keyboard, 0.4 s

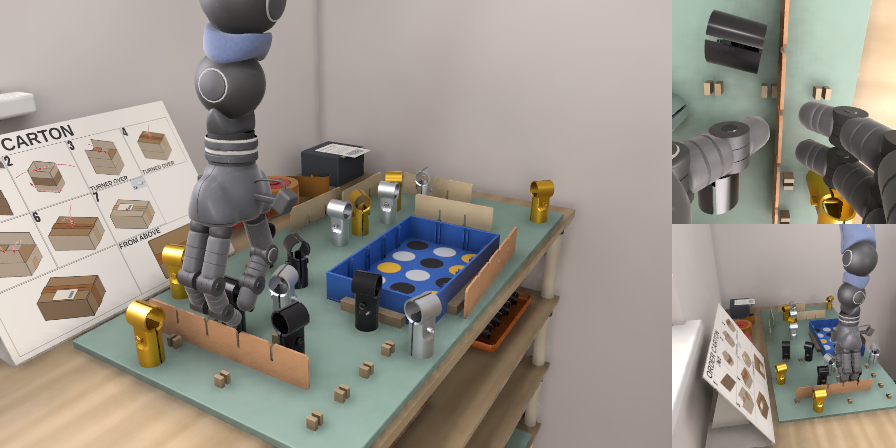R -129 371 661, -4 100 -7, -54 -9 -83, 19, tips 0 -22 177, 15 20 178, -15 20 178. Base. Camera 470, 0 38 93, 100 1 0

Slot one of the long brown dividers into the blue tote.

> d1 f31 s2 x11 thumb 0 5 0 index 0 -5 0 middle 0 -5 0
